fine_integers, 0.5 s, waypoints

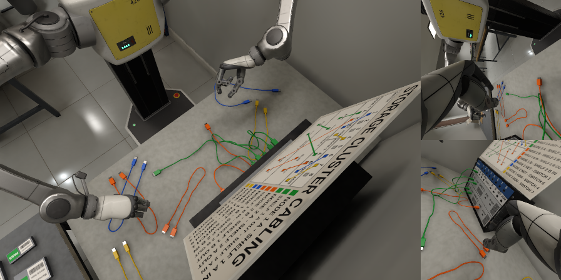R 620 -350 193, 13 22 -97, 66 71 25, 14, tips 15 29 134, 17 72 136, 7 47 80, -11 44 71. L 511 115 271, 30 -61 -73, 88 48 -4, 12, tips 15 -31 134, 17 -70 135, 7 -47 80, -11 -44 71. Base. Camera 830 -220 941, -29 24 -93, 65 76 -1
61981,-35035,19318,11177,28600,3940,1407,1503,2917,13422,1665,7163,13567,720,4725,7997,-1096,4352,7134,51065,11507,27140,12419,21294,-5402,1155,1531,-3085,13421,1684,-7002,13545,714,-4719,8039,-1063,-4356,7126,0,0,0

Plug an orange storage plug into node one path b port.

61996,-35112,19291,11194,28543,3931,1403,1535,2911,13421,1630,7043,13575,713,4638,7903,-1098,4368,7085,49310,9609,26218,19775,16452,-8208,1160,1592,-3154,13309,1672,-6981,13543,706,-4724,8054,-1061,-4362,7091,-28,19,2
